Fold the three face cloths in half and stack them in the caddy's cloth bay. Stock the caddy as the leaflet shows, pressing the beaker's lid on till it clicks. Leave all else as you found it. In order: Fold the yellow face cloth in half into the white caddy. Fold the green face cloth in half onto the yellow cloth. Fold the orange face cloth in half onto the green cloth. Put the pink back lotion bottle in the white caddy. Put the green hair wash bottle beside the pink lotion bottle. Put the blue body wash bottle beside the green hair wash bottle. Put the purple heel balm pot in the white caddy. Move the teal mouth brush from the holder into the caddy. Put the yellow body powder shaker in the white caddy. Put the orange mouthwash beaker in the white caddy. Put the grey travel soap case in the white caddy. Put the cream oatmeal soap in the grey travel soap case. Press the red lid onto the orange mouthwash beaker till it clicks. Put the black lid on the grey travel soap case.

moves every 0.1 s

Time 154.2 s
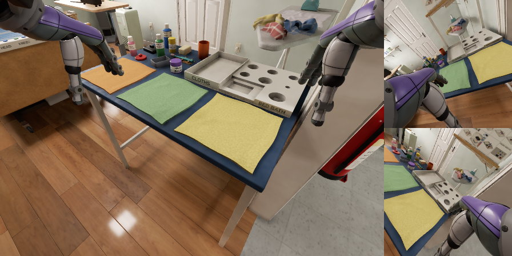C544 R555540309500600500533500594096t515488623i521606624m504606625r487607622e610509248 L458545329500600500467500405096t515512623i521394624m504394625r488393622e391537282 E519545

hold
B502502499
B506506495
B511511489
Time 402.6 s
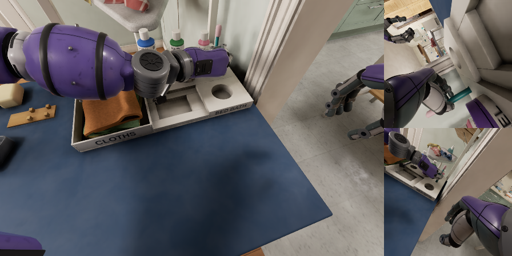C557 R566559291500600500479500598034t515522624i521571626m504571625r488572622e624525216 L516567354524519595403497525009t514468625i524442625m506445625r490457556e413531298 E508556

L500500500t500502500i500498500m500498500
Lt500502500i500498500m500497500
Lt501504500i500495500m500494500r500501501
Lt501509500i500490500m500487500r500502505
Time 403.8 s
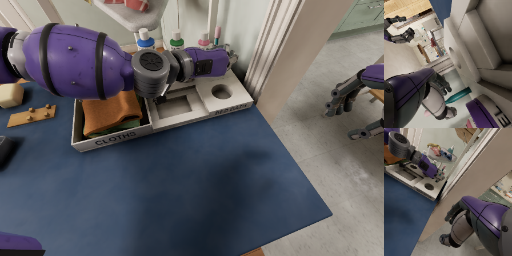C557 R566559291500600500479500598034t515522624i521571626m504571625r488572622e624525216 L516567354524519595403497525038t515480625i524427625m507427625r490460566e413531298 E508556

L498495492
L497494490
L497494490
L497492491
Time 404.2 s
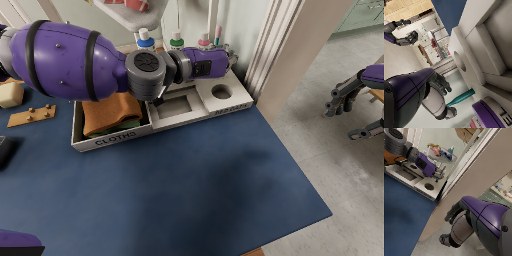C557 R566559291500600500479500598034t515522624i521571626m504571625r488572622e624525216 L515564350524519595403497525038t515480625i524427625m507427625r490460566e411529297 E508556

L497490491
L495487491500501500500
L493484492500503500500
L491481493500505500500
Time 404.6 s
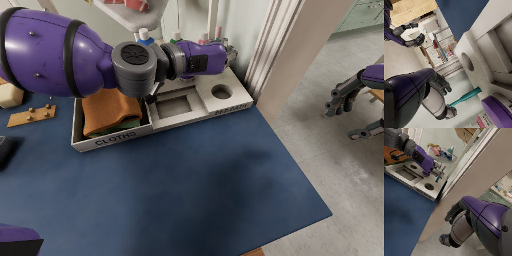C557 R566559291500600500479500598034t515522624i521571626m504571625r488572622e624525216 L513558346527519595404497528038t515480625i524427625m507427625r490460566e408525295 E508556

L491479493500505500500
L491478493500505500500
L491479494499505500500
L494487496
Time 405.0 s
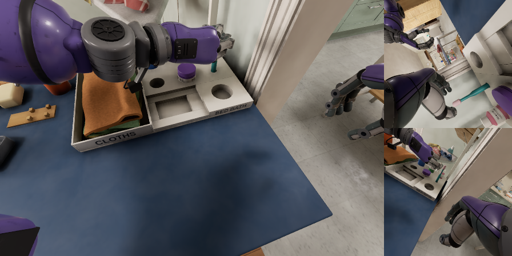C557 R566559291500600500479500598034t515522624i521571626m504571625r488572622e624525216 L509550343533519592406497535038t515480625i524427625m507427625r490460566e402518290 E508556

L498494498500501500500
L500499500
hold
hold
hold
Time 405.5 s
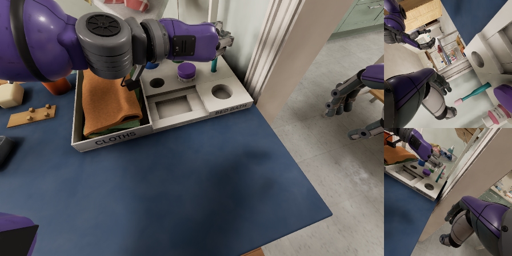C557 R566559291500600500479500598034t515522624i521571626m504571625r488572622e624525216 L509549343534519592406497535038t515480625i524427625m507427625r490460566e401517289 E508556

L484493500498497497500t500505500i500495500m500495500
L468485501495495494500t500510500i500490500m500490500
L459481500494494493500t500512500i500489500m500489500
L460482500494494493500
